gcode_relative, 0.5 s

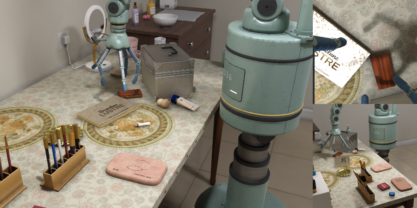R 462 -300 93, 5 0 -100, -97 -23 -5, 113, tips 0 -63 192, 132 -43 171, 37 51 192, -37 51 192, -132 -43 171. Camera 782 927 623, -33 -83 -45, -93 36 1

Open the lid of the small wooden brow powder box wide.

G91 G1 X-12.1 Y-23.9 Z-11.2 A1.0 B-0.3 C-17.5 S113.4
